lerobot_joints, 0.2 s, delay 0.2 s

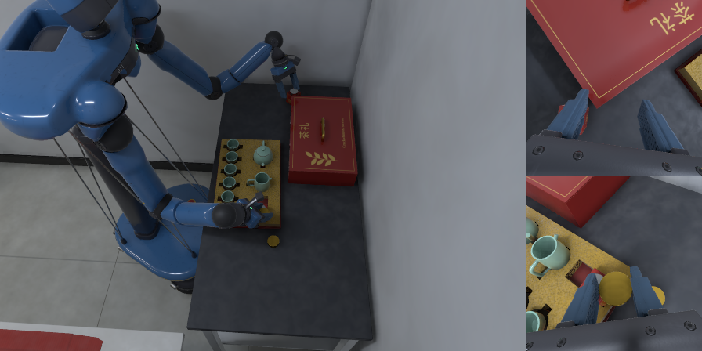R joints 24 6 121 42 -103 130, 512 -252 127, 50 49 -71, 70 -71 1, 43. L joints 25 27 99 30 -113 125, 588 344 138, 34 -35 -87, -70 -71 1, 67. Torso joints 617. Base. Camera 557 -911 1313, -4 56 -82, 100 6 -1
{"right_j1.pos": 24.4, "right_j2.pos": 6.1, "right_j3.pos": 121.0, "right_j4.pos": 42.2, "right_j5.pos": -103.0, "right_j6.pos": 129.9, "right_grip.pos": 45, "left_j1.pos": 25.5, "left_j2.pos": 27.4, "left_j3.pos": 98.7, "left_j4.pos": 29.9, "left_j5.pos": -112.6, "left_j6.pos": 125.1, "left_grip.pos": 71, "t1.pos": 616.6, "forward.pos": 0.0, "left.pos": 0.0, "turn_left.pos": 0.0}

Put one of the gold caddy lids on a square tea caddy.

{"right_j1.pos": 19.9, "right_j2.pos": 1.5, "right_j3.pos": 122.4, "right_j4.pos": 41.1, "right_j5.pos": -99.2, "right_j6.pos": 129.7, "right_grip.pos": 35, "left_j1.pos": 29.1, "left_j2.pos": 33.1, "left_j3.pos": 85.0, "left_j4.pos": 24.5, "left_j5.pos": -107.5, "left_j6.pos": 119.2, "left_grip.pos": 71, "t1.pos": 616.6, "forward.pos": 0.0, "left.pos": 0.1, "turn_left.pos": 0.0}
